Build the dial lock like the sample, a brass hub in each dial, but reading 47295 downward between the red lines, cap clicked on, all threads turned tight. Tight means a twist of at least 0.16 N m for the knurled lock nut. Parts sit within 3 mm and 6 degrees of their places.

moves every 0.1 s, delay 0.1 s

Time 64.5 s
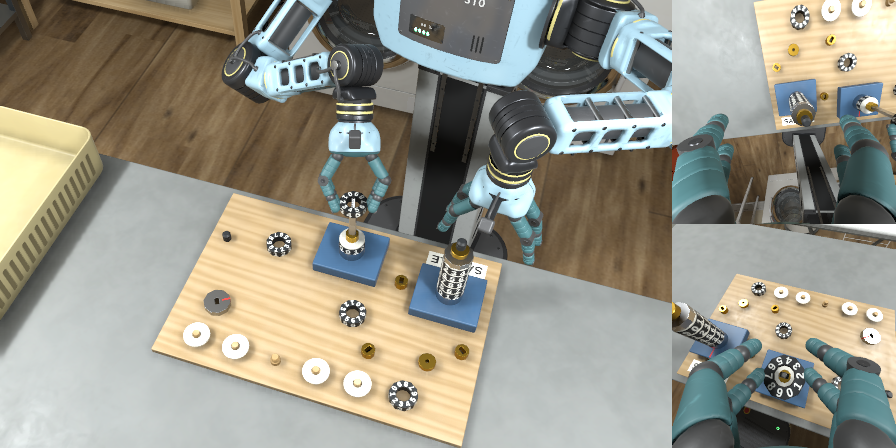C552 R508726434501576435400500499045t519469631i519531631m481529631r481472631e460726513 L559708408500600500409500542112t519566631i519434631m481434631r481566631e630664432

R500536501r500514496
R500538502m500487496r500513496
R500533502
R500526502m500488497r500512497
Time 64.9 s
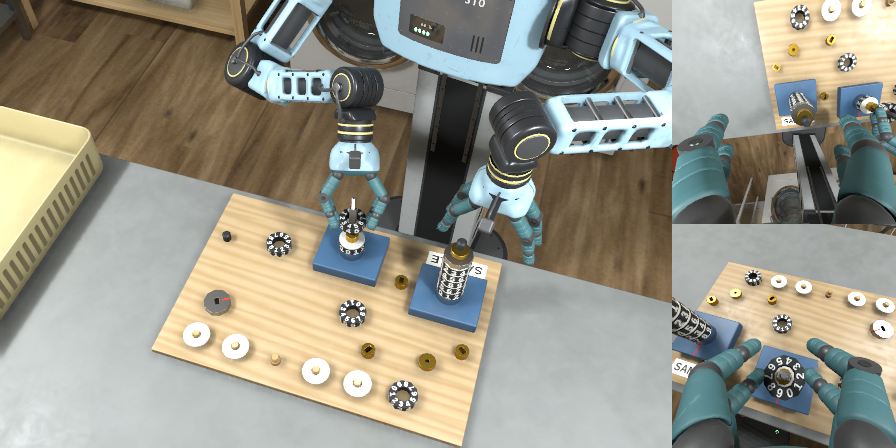C552 R508739434499576435400499500046t519469631i519531631m481529630r481472630e460729518 L559708408500600500409500542112t519566631i519434631m481434631r481566631e630664432

R500520501
R500516501m500489498r500511498e498501507
R500513501
R500509501m500490498r500510498
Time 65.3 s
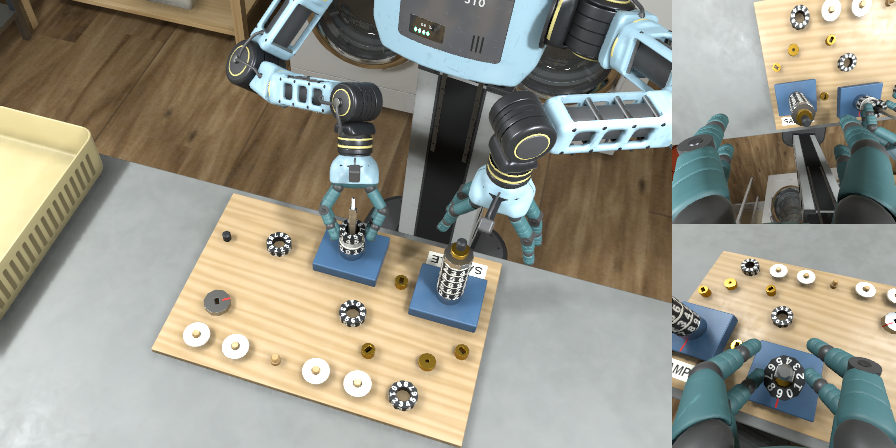C552 R508746434499576435400499500046t519469631i519531631m481529630r481471630e460732522 L559708408500600500409500542112t519566631i519434631m481434631r481566631e630664432

R500506501
Rm500490499r500509498
Rm500491499
Rr500508499
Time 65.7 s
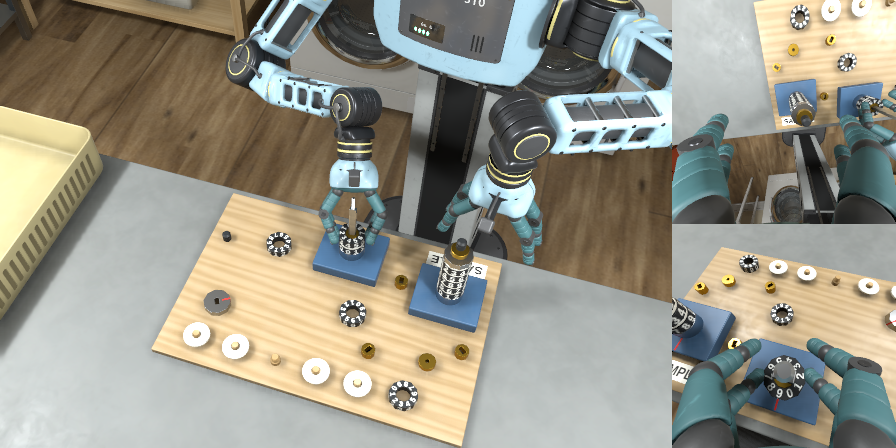C552 R508748434500576435400499500046t519469631i519531631m481529631r481471630e460732523 L558708408500600500409500542112t519566631i519434631m481434631r481566631e630664432

Rm500492499r500507499
Rt500496500i500504500m500496499r500503499
Rt500484500i500516500m500511501r500489501
R500498501500499500500t500481500i500519500m500518501r500482501
R500493502m500521501r500479501
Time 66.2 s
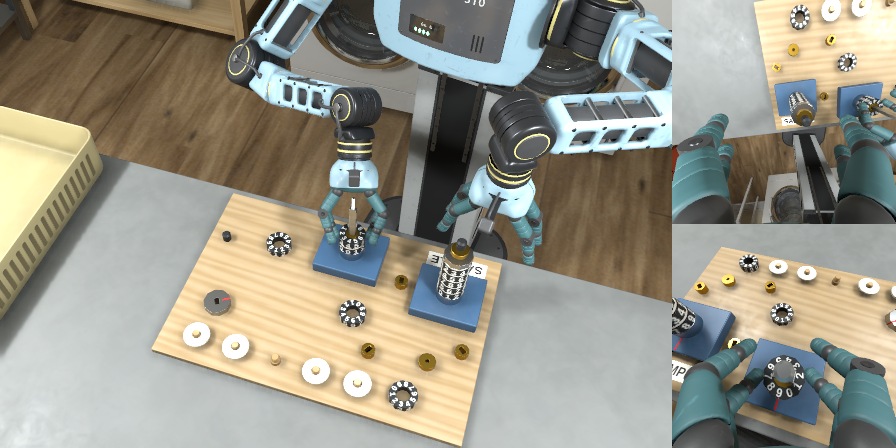C552 R508748434500576435400500500063t519460631i519539631m481533631r481467631e460732523 L559708408500600500409500542112t519566631i519434631m481434631r481566631e630664432

R500485501m500515500r500485500
R499470499m500508499r500493499
R497456495m500503499
R490448487e497483471
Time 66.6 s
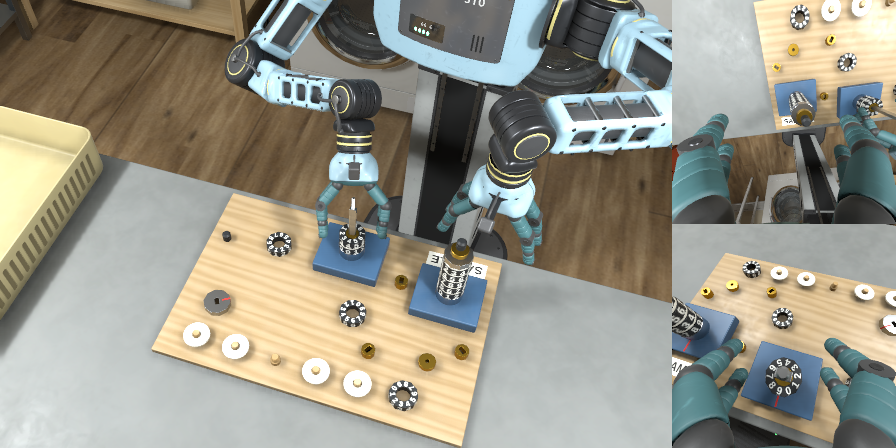C552 R508742434500576435400500499085t519449631i519550631m481550632r481450631e460731522 L558708408500600500409500542112t519566631i519434631m481434631r481566631e630664432

R482447478e496478469
R471459468e494477474
R462473462
R454490460
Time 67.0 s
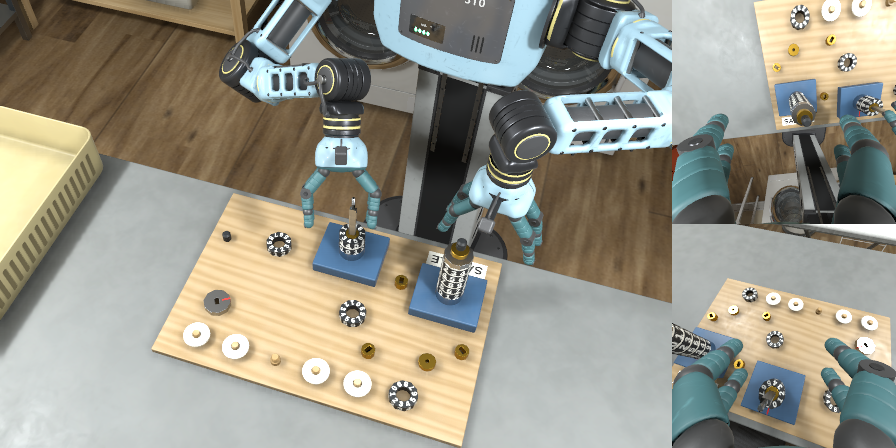C552 R501726425500576435400499499085t519449631i519551631m481551631r481450631e459724512 L559708408500600500409500542112t519566631i519434631m481434631r481566631e630664432

R450502461499500500500
R447513464
R446520467
R445525471499500500500
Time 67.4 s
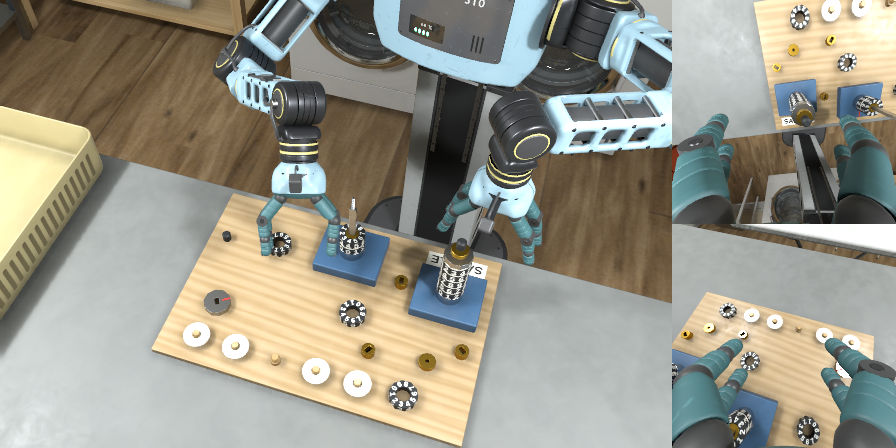C552 R485726411501576435400500499085t519449631i519551631m481551631r481450631e457720509 L558708408500600500409500542112t519566631i519434631m481434631r481566631e630664432

R445529474e495496502
R445532476e496495500
R445533478
R446535480498500501500
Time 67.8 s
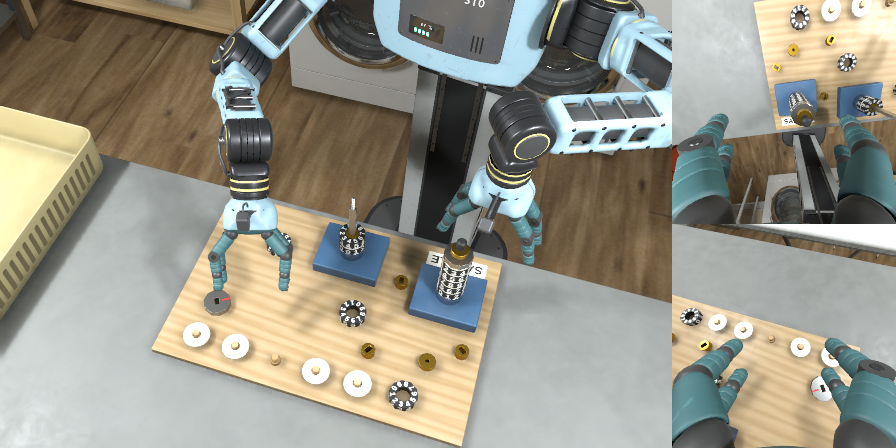C552 R466736401502576435400501498085t519449631i519551631m481551631r481450631e455718509 L558708408500600500409500542112t519566631i519434631m481434631r481566631e630664432

R447536483
R451537485499500501500
R457535488
R470529492
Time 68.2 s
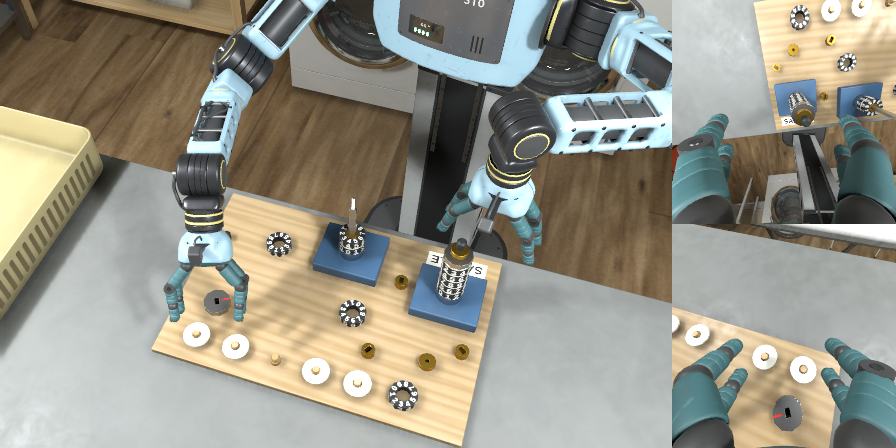C552 R449748394502576435400501498085t519449631i519551631m481551631r481450631e456717506 L558708408500600500409500542112t519566631i519434631m481434631r481566631e630664432

R483523496
R493515499
R498511501
R500508501
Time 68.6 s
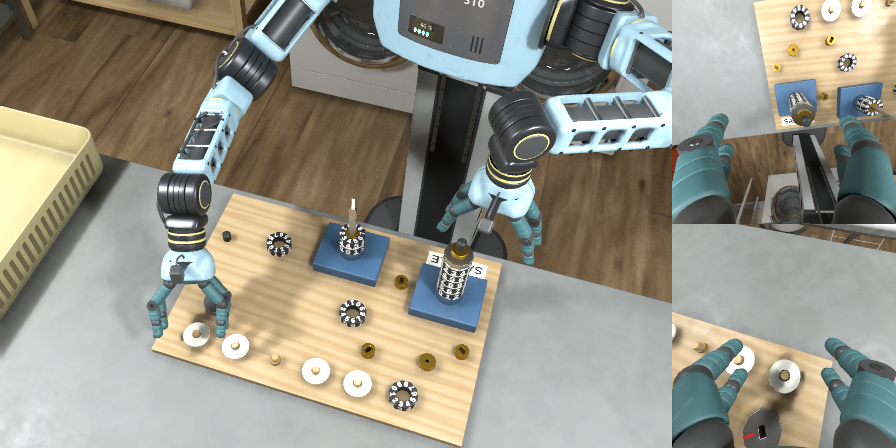C552 R443756392502575434400500498085t519449631i519551631m481551631r481450631e459716503 L558708408500600500409500542112t519566631i519434631m481434631r481566631e631664432

R500507501
R500505501
hold
hold
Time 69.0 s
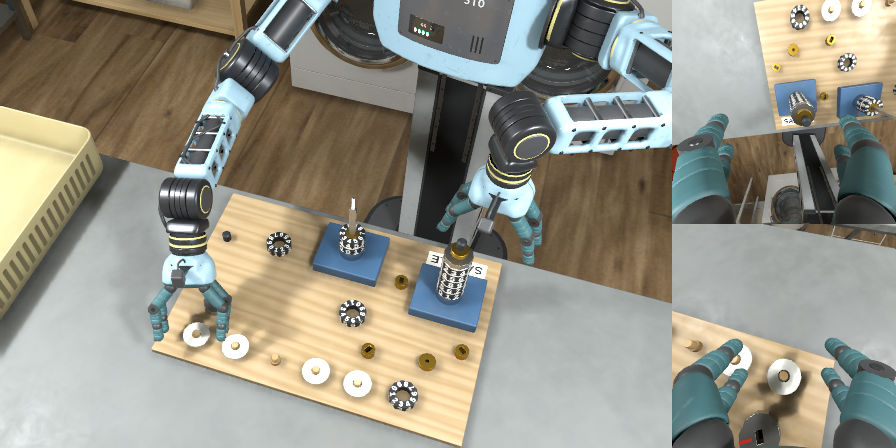C552 R442758392501575434400500498085t519449631i519551631m481551631r481450631e459716503 L558708408500600500409500542112t519566631i519434631m481434631r481566631e630664432

R501500502
hold
hold
R500499501
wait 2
R500502501t500505500i500495500m500496500r500505500
R500505501t500512500i500488500m500488500r500512500
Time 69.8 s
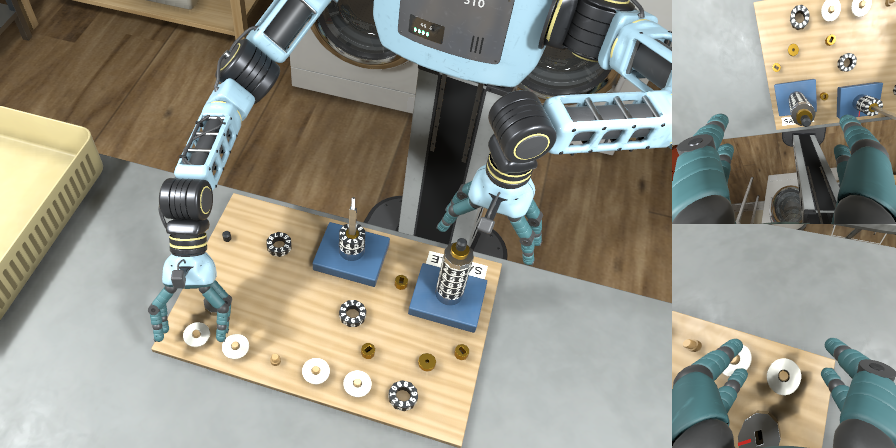C552 R442759392501575434400500498085t519449631i519551631m481551631r481450631e460716503 L558708408500600500409500542112t519566631i519434631m481434631r481566631e630664432

R500509501t500512500i500488500r500512500
R500511502t500512500i500488500m500489500r500512500
R500511501t500512500i500488500m500489500r500512500
R500509502t500511500i500488500m500488500r500512500
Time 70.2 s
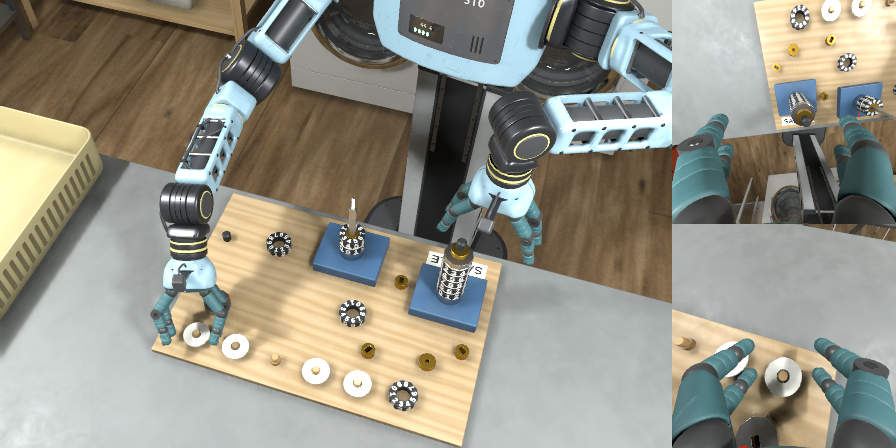C552 R442762391501575434400500498058t519463631i519538631m481539631r481463631e460717502 L558708408500600500409500542112t519566631i519434631m481434631r481566631e630664432

R501505501t500505500i500495500m500490500r500505500
Rt500504500i500495500m500495500r500505500
Ri500496499m500497499r500504499
Rt500508498i500488497m500490497r500512497
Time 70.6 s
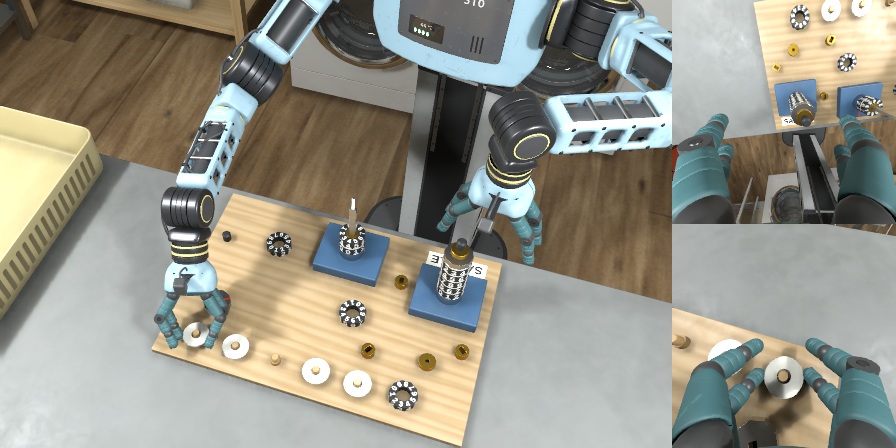C552 R442764391501575434400500498042t519472631i519530631m481529631r481471631e461717502 L558708408500600500409500542112t519566631i519434631m481434631r481566631e630664432

Rt500503499i500495499m500494499r500505499
R500498502t500499500i500501500m500499500r500501500
R500494502
R501488503i500504501r500501501
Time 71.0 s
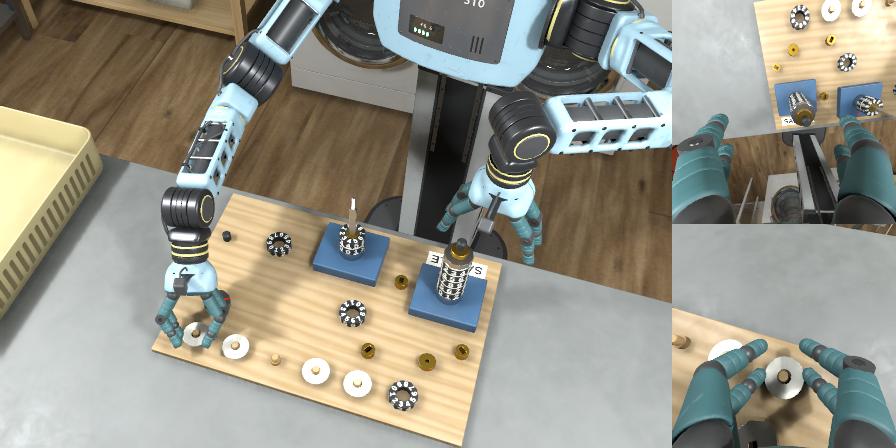C552 R442764391501575434400500498034t519475630i519524630m481528631r481472631e461717502 L558708408500600500409500542112t519566631i519434631m481434631r481566631e630664432

R506478505
R514469509m500498500
R527462515r500503499
R538458521r500503499e487504520
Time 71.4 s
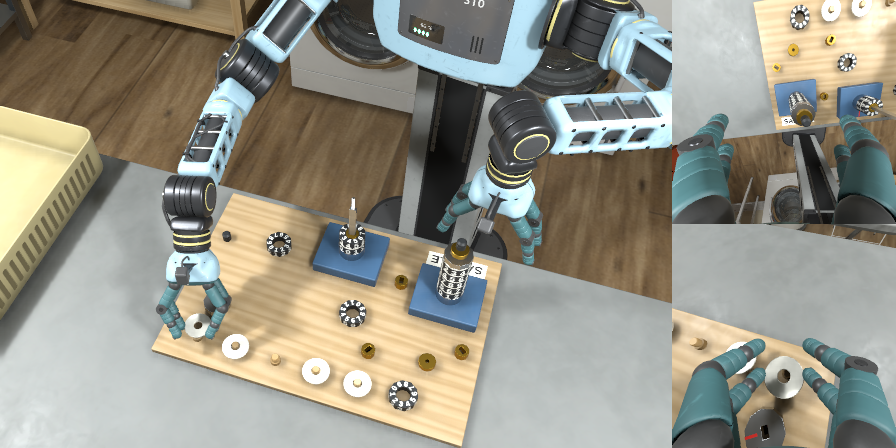C552 R445756393501575434400500498038t519473631i519527631m481528631r481471632e459717504 L558708408500600500409500542112t519566631i519434631m481434631r481566631e630664432

R546457525m500497500e488503519
R549457527
R551460528r500503500
R552461528
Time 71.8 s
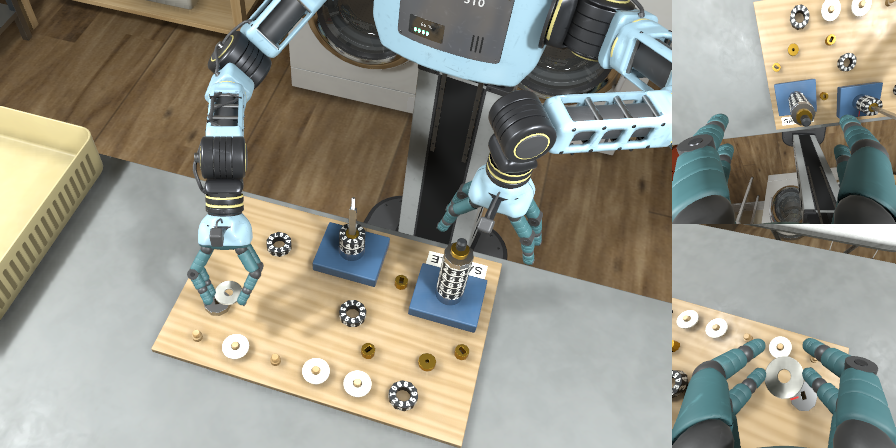C552 R460741402500575434400499498038t519473631i519527631m481528631r481472631e455719512 L558708408500600500409500542112t519566631i519434631m481434631r481566631e630664432

R553462528m500496500
R553463529
R553465530r500504499
R554467531m500496499e504497490
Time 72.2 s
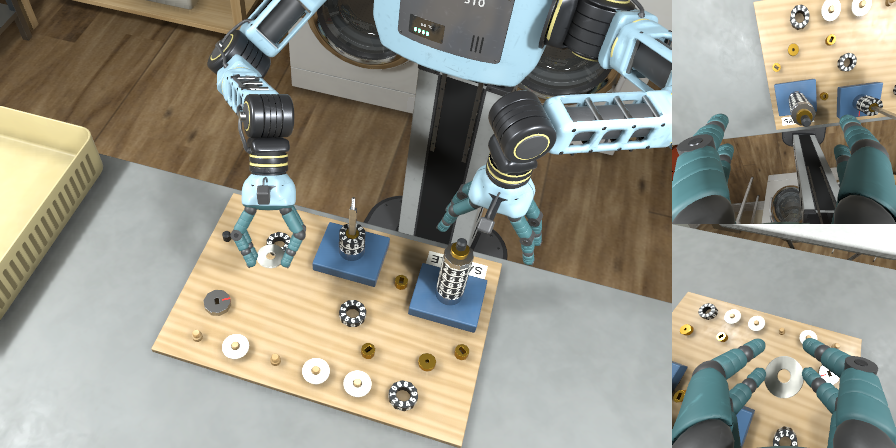C552 R477729411501575434400499498038t519473631i519527631m481528632r481472632e454720513 L558708408500600500409500542112t519566631i519434631m481434631r481566631e630664432

R555469533e505497488
R555473535
R554481538
R550490539r500505499
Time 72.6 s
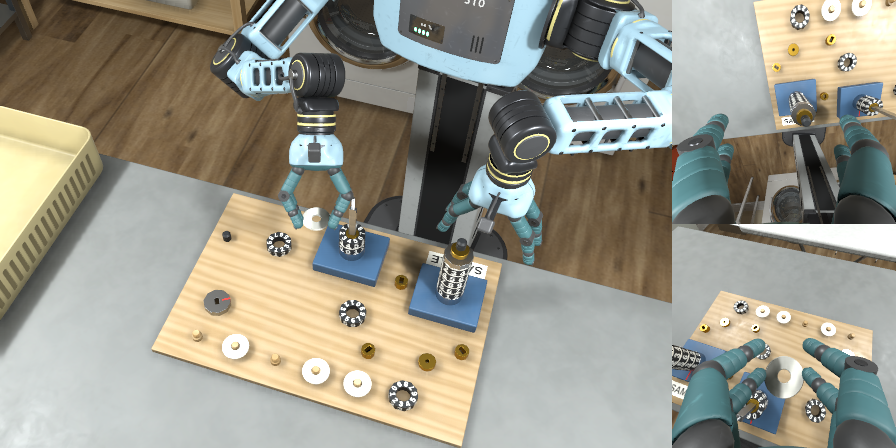C552 R496718423501575434400499498038t519473631i519527631m481528631r481472631e456719510 L558708408500600500409500542112t519566631i519434631m481434631r481566631e630664432

R538503534
R524513525
R511518514
R504518507m500495498
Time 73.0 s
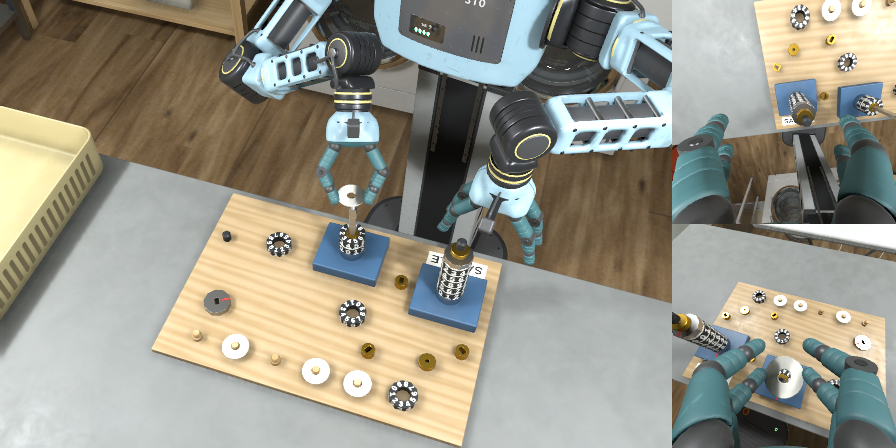C552 R508720434501575434400500498038t519473631i519527631m481528631r481472631e459722509 L559708408500600500409500542112t519566631i519434631m481434631r481566631e630664432

R501515503
R500512501
R500509501m500495499
R500507501e497500504
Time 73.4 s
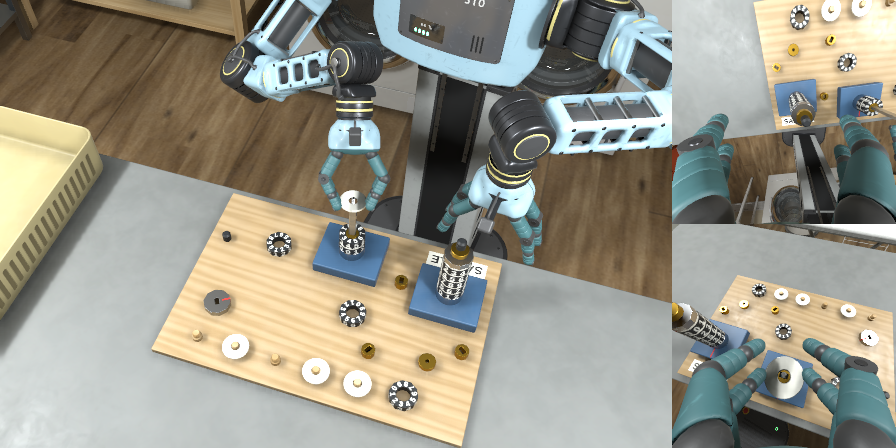C552 R508725434501575434400500498038t519473631i519527631m481528631r481472631e459725512 L558708408500600500409500542112t519566631i519434631m481434631r481566631e630664432

Rr500505498
Rr500506498
hold
hold
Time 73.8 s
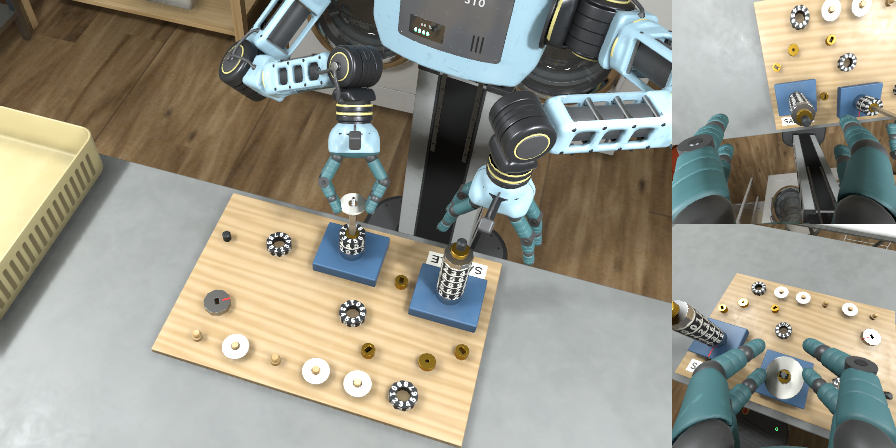C552 R508726434501575434400500498038t519473631i519527631m481528631r481473631e459725513 L558708408500600500409500542112t519566631i519434631m481434631r481566631e630664432

Rm500494500
hold
Rr500505499
hold
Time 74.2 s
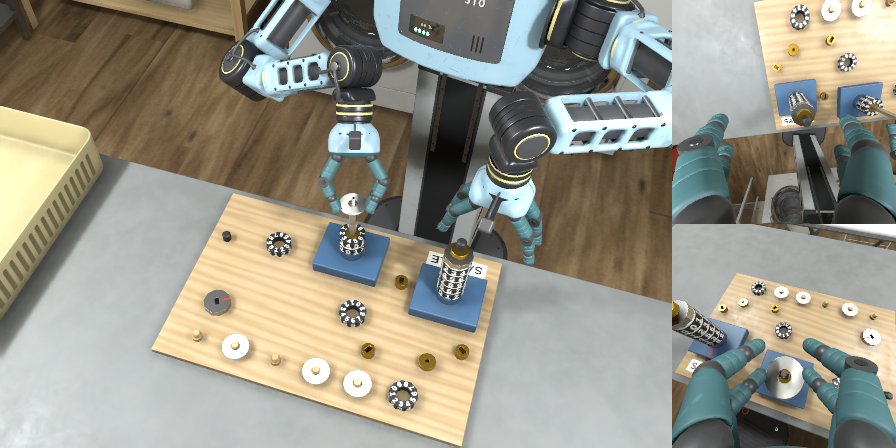C552 R508726434501575434400500498038t519473631i519527631m481528631r481473631e459725513 L559708408500600500409500542112t519566631i519434631m481434631r481566631e630664432

Rr500505500
R500500501m500493499
R501501500
R501503500r500506499
R501503500m500494498
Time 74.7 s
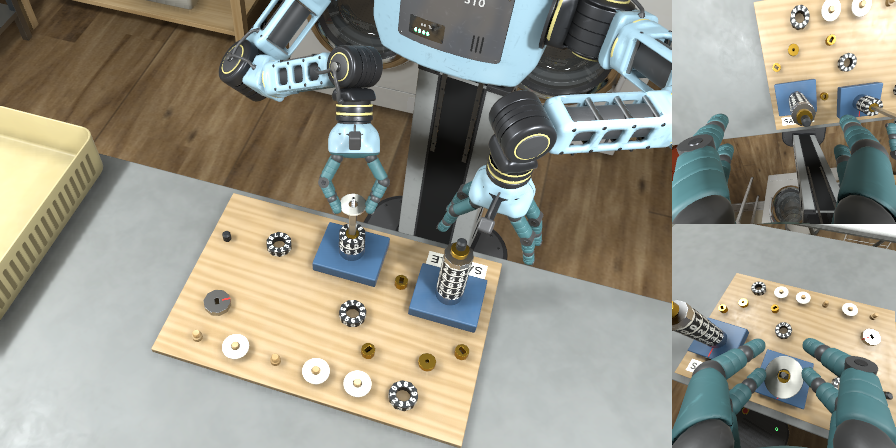C552 R508726434501575434400500498038t519473631i519527631m481527632r481472631e459725513 L559708408500600500409500542112t519566631i519434631m481434631r481566631e630664432

R501503501r500507499
R500502501
R500502501
R501501501
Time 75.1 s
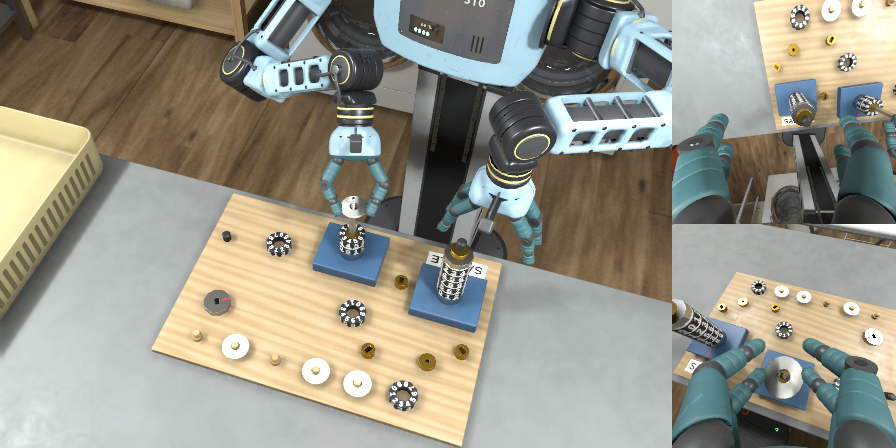C552 R509728434501576434400500498038t519473631i519527631m481527631r481472631e459725513 L559708408500600500409500542112t519566631i519434631m481434631r481566631e630664432

R501501502
hold
R499500502r500507498
Rr500508498
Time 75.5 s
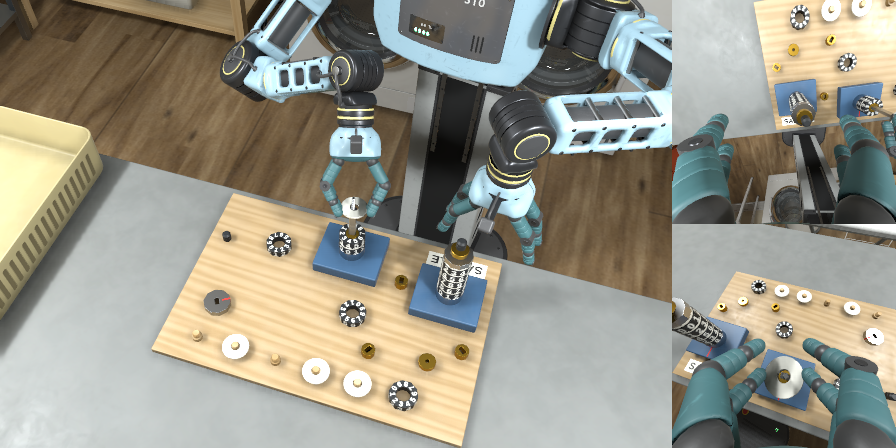C552 R509728434501575434400500498038t519473631i519527631m481527631r481472631e459726514 L559708408500600500409500542112t519566631i519434631m481434631r481566631e630664432

R498500501
R500501501
hold
R501501501m500493499
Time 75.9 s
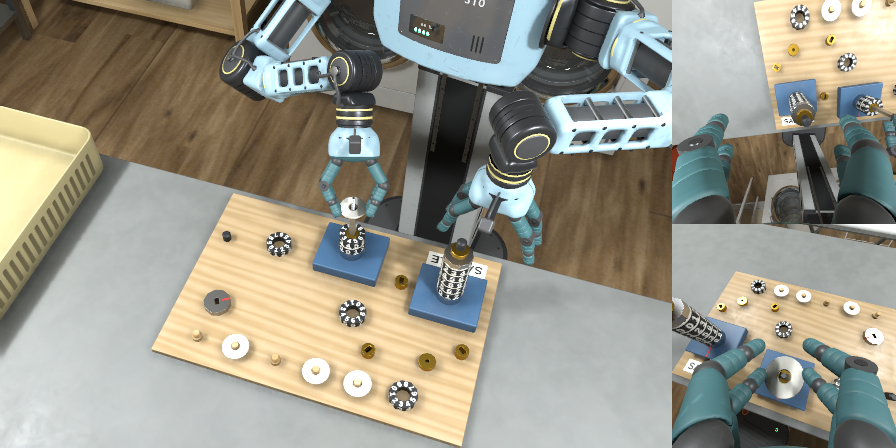C552 R508728434501575434400500498038t519473631i519527631m481528631r481473631e459726514 L559708408500600500409500542112t519566631i519434631m481434631r481566631e630664432

hold
hold
hold
R500506501
R500513501m500492499r500507499
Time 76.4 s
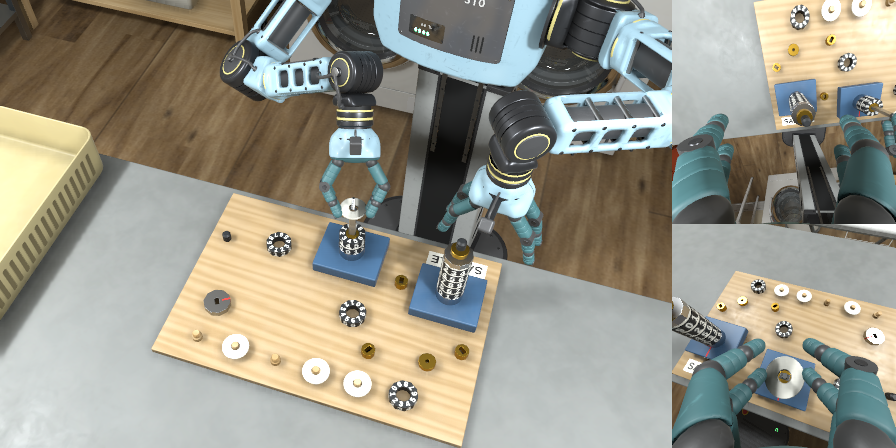C552 R509729434501575434400500498038t519473631i519527631m481528631r481473631e459726514 L559708408500600500409500542112t519566631i519434631m481434631r481566631e630664432

R500524502
R500531501
R500534502
R500530501m500492498
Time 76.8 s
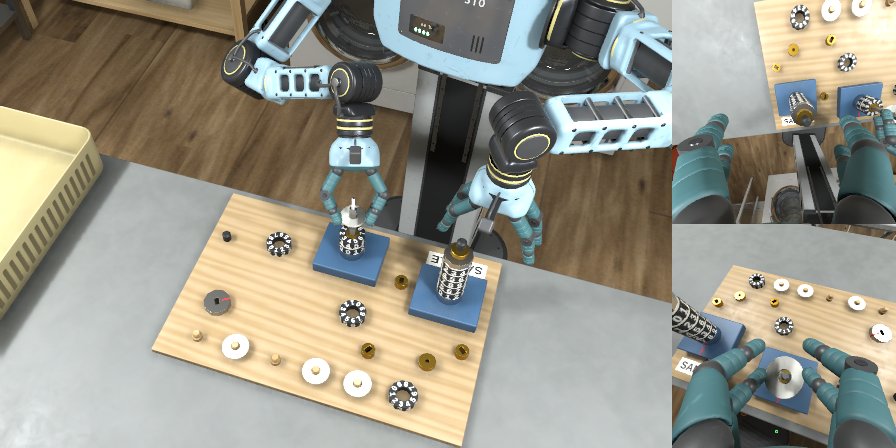C552 R509736434501576434400500498038t519473631i519527631m481528631r481473631e459728518 L559708408500600500409500542112t519566631i519434631m481434631r481566631e630664432

R500522501e498503510
R500514501
R500507501
hold
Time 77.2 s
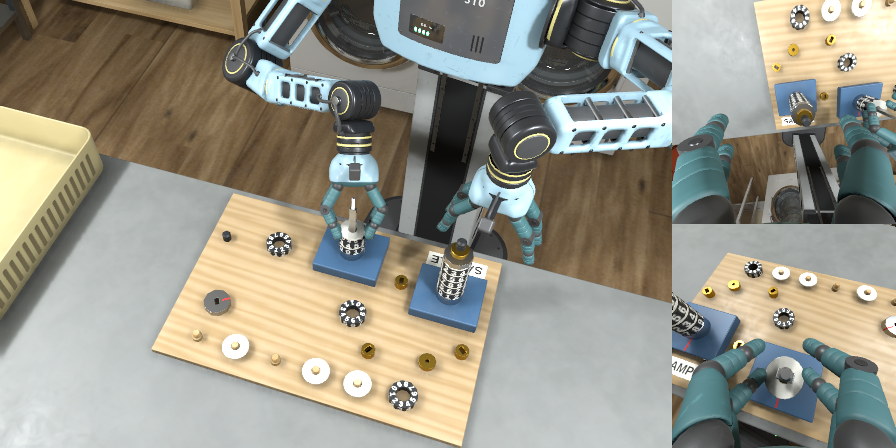C552 R509745434501575434400500498038t519473631i519527631m481527631r481473631e458730522 L558708408500600500409500542112t519566631i519434631m481434631r481566631e630664432

hold
Rm500492498
hold
Rt500494500i500506500m500498499r500501499 L499500501t500494500i500506500m500506500r500494500
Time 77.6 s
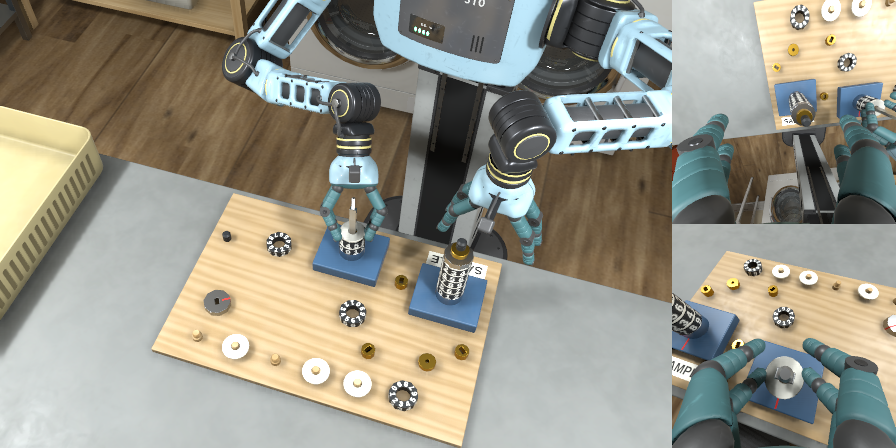C552 R509745434501575434400500498038t519473631i519527631m481527631r481473631e458730522 L558708408500600500409500542112t519566631i519434631m481434631r481566631e630664432

Rt500483500i500517500m500511500r500488500 L496503499499501500500t500488500i500512500m500512500r500488500
R500498502m500515499r500485499 L492507498498503501500t500488500i500512500m500512500r500488500
R500493503500499500500m500516499r500484499 L486512496496507502500t500489500i500511500m500511500r500489500
R500485504m500510500r500491500 L481515494493512504500t500489500i500511500m500511500r500489500
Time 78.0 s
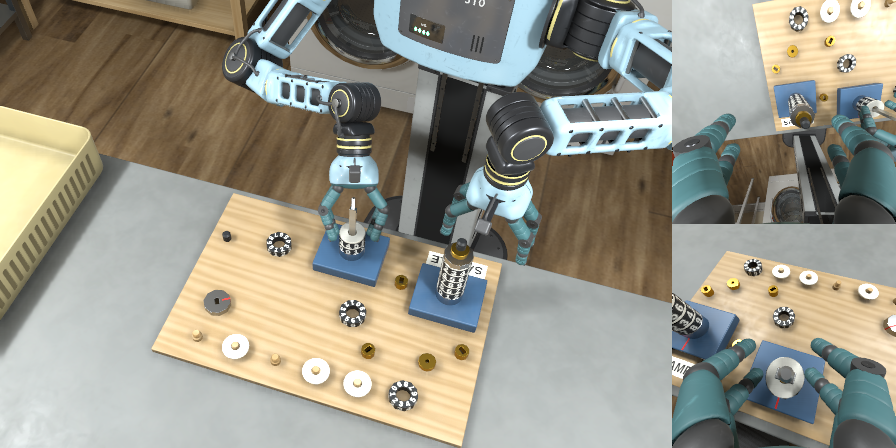C552 R509745434501575434400500498062t519460631i519539631m481534631r481465631e458730522 L557709408500600499410500543096t519556631i519443631m481443631r481557631e629664432

R500471506500498500500 L476519493490517506500t500489500i500511500m500511500r500489500
R498457509500496500500 L474521492489519508500t500489500i500511500m500511500r500489500
R492447512500495500500 L474523491489520509500t500497500i500505500m500505500r500495500
R484443514500495500500e485479491 L473523491490520510500t500485499i500522498m500522498r500477498
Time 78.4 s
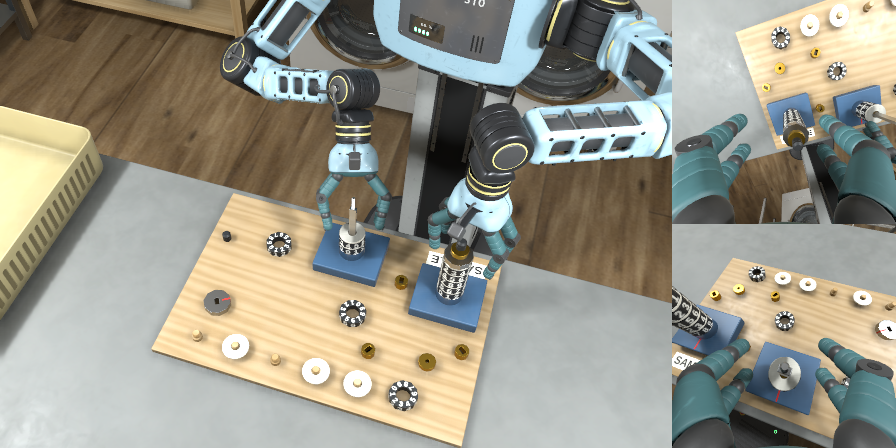C552 R508737436503576435400500496071t519456631i519544631m481544631r481456631e458728520 L550715404494599491419500558071t519543631i519455631m481455631r481545631e627667430

R472447515500495500500e479477500 L473524491490521510500t500496500i500506500m500506500r500494500
R461455516500496500500 L472525491490521511500t500483497i500524496m500524496r500476496
R449467516500496500500 L473526490491520511500t500505500i500493500m500493500r500507500
R443478517500496500500 L473527490492520512500i500492500m500492500
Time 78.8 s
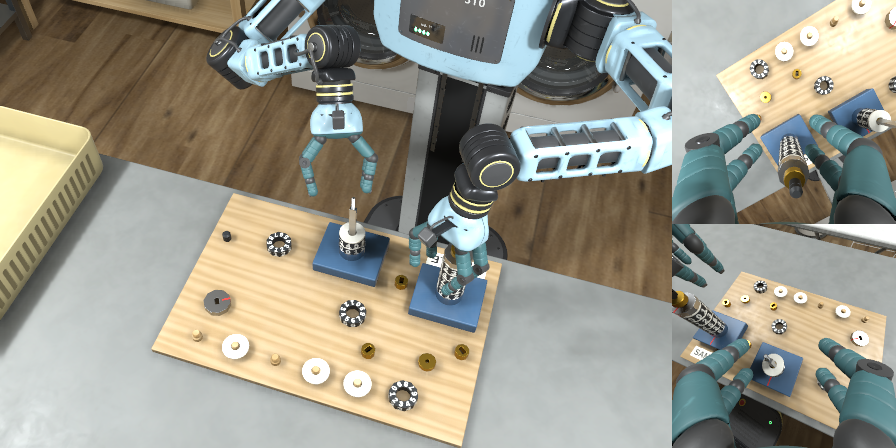C552 R500719440507575435401500490071t519456631i519544631m481544631r481456631e451721519 L540724400479596482435500576048t519533631i519469631m481469631r481531631e626671429

R439487518500497500500 L473528490493520512500
R438492520500497500500 L473530490493520513500
R438494521 L473531488494520514500
R439495522500498501500 L473533488495520514500
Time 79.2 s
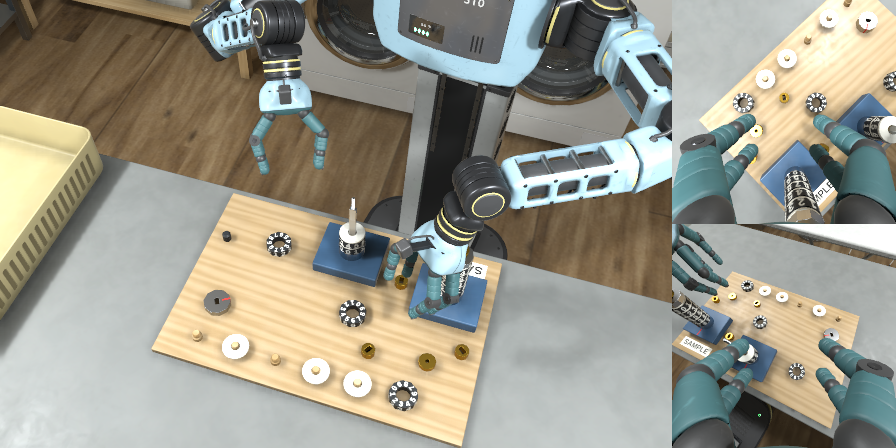C552 R480713446510575435401501485071t519456631i519544631m481544631r481456631e443716535 L530734396463591481455500589060t519538631i519462631m481462631r481538631e624678428

R441496521 L472534487495520514500
R446497518500499501500 L472536487496520514500
R458498514 L474534488497518513500
R472499509 L478531489498515512500
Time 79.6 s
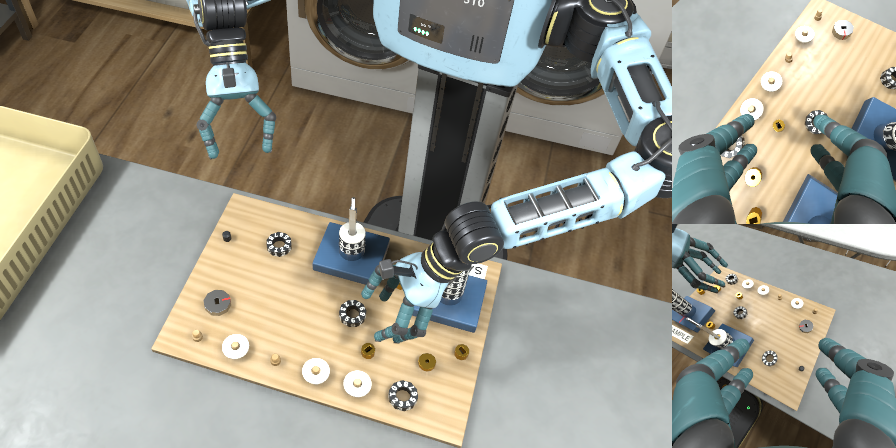C552 R459712452511575435401500483071t519456631i519544631m481544631r481456631e440711551 L520745392445583488478500598061t519539631i519461631m481461631r481539631e620688427

R486499505 L485524492498511509500
L492518496499507506500
L497512498
L499510500
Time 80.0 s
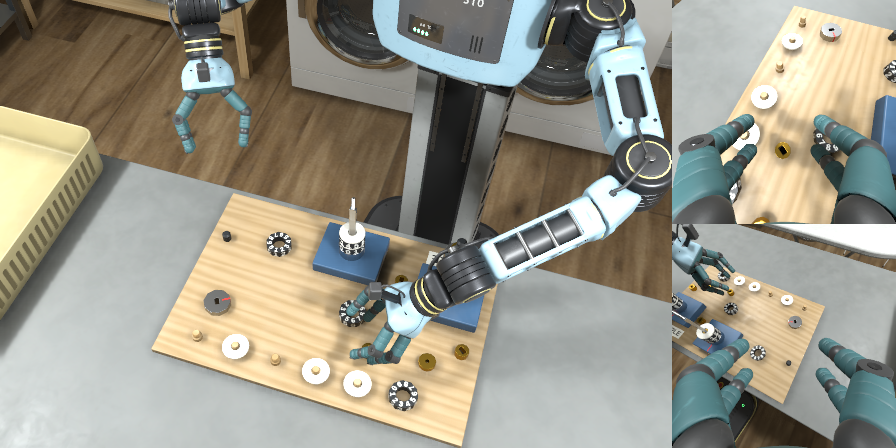C552 R451711454511575435402500483071t519456631i519544631m481544631r481456631e440710555 L513754389435576496493500600061t519539631i519461631m481461631r481539631e614697428

L500507500
L501506501
L501504501
L501503501
